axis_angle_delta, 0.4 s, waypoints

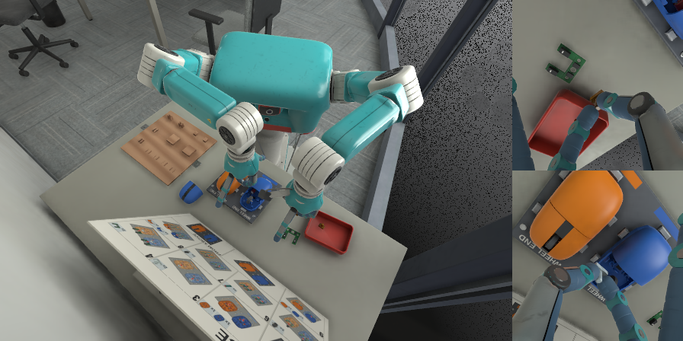R 523 -9 71, -1 -1 -100, 46 89 -1, 3, tips 0 -7 123, 89 0 115, 0 9 123, -92 0 112. L 582 142 72, -1 0 -100, -45 -89 0, 3, tips 0 9 123, 90 0 114, 0 -8 122, -93 0 112. Base. Camera 844 75 644, -53 -8 -84, -18 98 2

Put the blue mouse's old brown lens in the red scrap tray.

right position: 1.5 3.1 -0.3; rotation: 0.06 -0.06 1.00 0.2; gripper: 0.1; thumb: 0.0 0.2 -0.1; index: 0.3 0.0 -0.4; middle: 0.0 -0.3 -0.1; ring: -0.1 0.0 -0.1
left position: 2.0 5.6 0.0; rotation: 0.71 0.03 0.70 0.5; gripper: 0.0; thumb: 0.0 -0.1 0.0; index: 0.1 0.0 -0.1; middle: 0.0 0.1 0.0; ring: 0.0 0.0 0.0
base: -0.1 0.0 0.0
